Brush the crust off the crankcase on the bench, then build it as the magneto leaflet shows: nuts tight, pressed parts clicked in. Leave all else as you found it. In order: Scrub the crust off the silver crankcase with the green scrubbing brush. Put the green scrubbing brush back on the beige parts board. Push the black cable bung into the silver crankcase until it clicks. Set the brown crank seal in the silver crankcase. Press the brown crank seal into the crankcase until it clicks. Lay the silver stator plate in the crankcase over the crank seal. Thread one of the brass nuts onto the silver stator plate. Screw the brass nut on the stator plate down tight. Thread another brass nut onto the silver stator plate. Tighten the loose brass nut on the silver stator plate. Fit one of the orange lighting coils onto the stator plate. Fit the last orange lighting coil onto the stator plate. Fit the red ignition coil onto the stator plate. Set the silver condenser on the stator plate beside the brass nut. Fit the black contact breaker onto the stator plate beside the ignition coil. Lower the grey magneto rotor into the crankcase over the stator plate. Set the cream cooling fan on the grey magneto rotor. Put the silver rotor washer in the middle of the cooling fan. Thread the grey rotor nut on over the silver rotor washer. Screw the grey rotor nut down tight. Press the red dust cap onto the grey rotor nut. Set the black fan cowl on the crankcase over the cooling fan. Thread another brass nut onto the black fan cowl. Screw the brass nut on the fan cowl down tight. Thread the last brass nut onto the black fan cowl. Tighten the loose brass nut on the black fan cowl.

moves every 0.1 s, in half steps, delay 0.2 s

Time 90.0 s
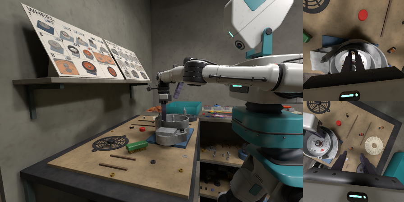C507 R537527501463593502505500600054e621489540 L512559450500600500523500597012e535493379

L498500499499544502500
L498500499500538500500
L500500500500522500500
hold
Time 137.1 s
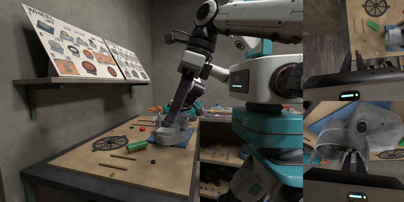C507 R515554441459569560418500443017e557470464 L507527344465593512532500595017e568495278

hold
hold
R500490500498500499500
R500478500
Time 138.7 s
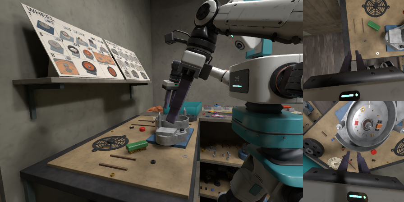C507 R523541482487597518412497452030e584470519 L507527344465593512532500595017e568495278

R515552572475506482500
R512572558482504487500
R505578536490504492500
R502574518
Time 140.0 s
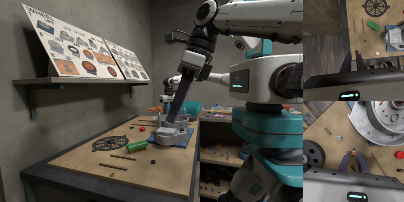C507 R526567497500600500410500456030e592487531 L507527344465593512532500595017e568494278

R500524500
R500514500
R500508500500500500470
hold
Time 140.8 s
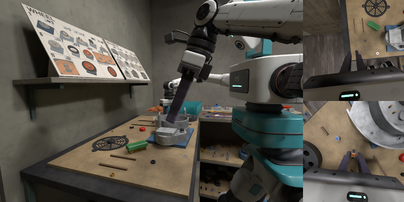C507 R526572497500600500410500456017e591489531 L507527344465593512532500595017e568494278

R500496500
R500484500
R500466500e503478497
R501438498e506468496
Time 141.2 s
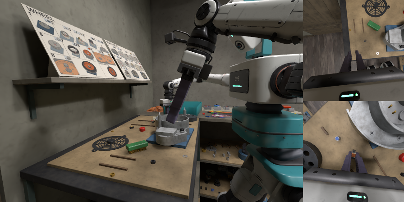C507 R526571497500600500410500456017e591489531 L507527344465593512532500595017e568494278

R501412492500498500500e506470496
R500404478500488500500e501470492
R500410461501476498500e489464483
R500424438501462498500e478464474
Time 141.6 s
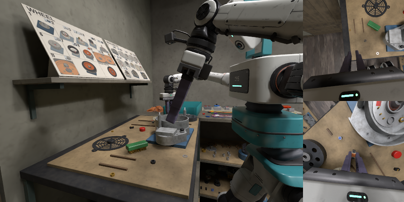C507 R526556496499600500411499454017e593482530 L507527344465593512532500595017e568494278

R502442417500450500500
R502464405500442500500
R502480400500436500500
R501490397498434499500
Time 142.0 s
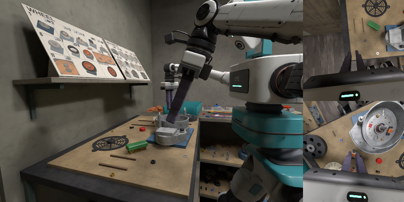C507 R526541481499600501430500428017e586475524 L507527344465593512532500595017e568495278

R499492397498434499500
R499492395498438499500e451486443
R501494396498442499500
R500506404500450500500
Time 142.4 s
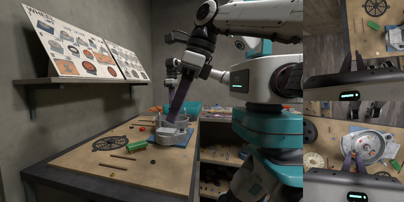C507 R526538458500600501474500403017e575473512 L507527344465593512532500595017e568495278

R502522415500460500500
R502544439497474501500
R500560466497486501500
R501552487
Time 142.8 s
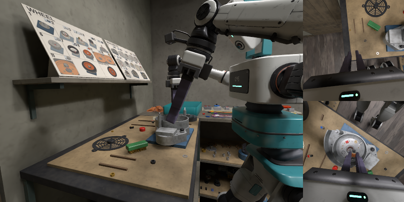C507 R526541438500600501509501400017e565474501 L507527344465593512532500595017e568495278

R499532497
R500514500
R500504500500500500500
hold
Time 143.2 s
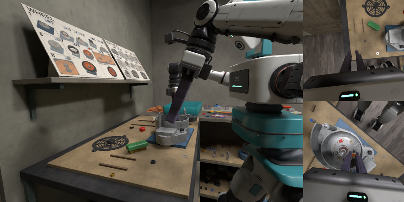C507 R526551435500600500513500401017e564478500 L507527344465593512532500595017e568495278

hold
R499508502
R501516503
R502520501
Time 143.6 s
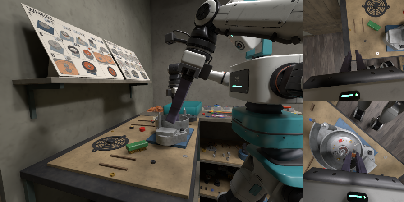C507 R526552435500600500513500401017e563478500 L507527344465593512532500595017e568495278

R500520500
R498518499
R500514500
R500508500
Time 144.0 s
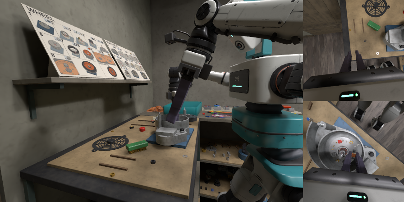C507 R526556435500600500513500401017e563480500 L507527344465593512532500595017e568495278

R500502500
hold
hold
R500502500500500500510
R500502500500500500508
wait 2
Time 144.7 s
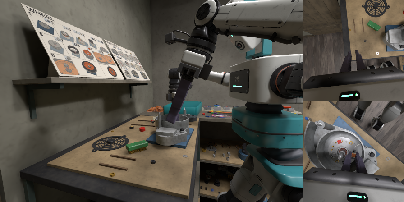C507 R526557435500600500513500401017e563481501 L507527344465593512532500595017e568495278

hold
hold
R500494500
R500476500
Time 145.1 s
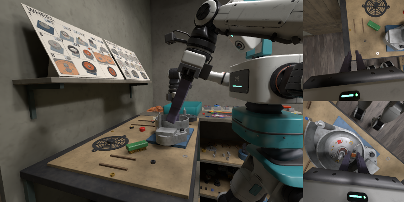C507 R526557435500600500513500401025e563480501 L507527344465593512532500595017e568495278

R498450506500502500500
R495424518500506500500e518460505
R489422539500514500500
R481442566500524500500
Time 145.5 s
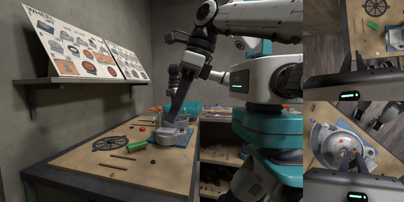C507 R526547437500600500511500401025e565475501 L507527344465593512532500595017e568494278

R477474588500536500500
R475500600500546500500
R474514601500552500505
R471520603501558498500
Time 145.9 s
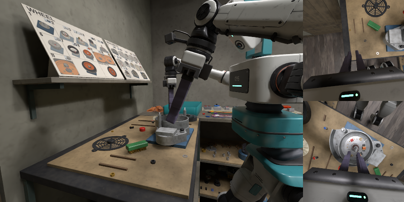C507 R521539455500600499485499401025e572474510 L507527344465593512532500595017e568494278

R471522603502560501500
R473522603502562501500
R474522601502562501500
R472522601502562501500e517508517
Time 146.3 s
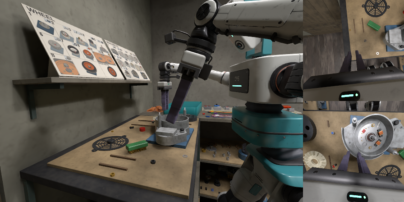C507 R515544481500600500437500422030e578478519 L507527344465593512532500595017e568494278

R472522601500560500500
R471520603500556500500
R467528597502550501500
R455540584502544501500
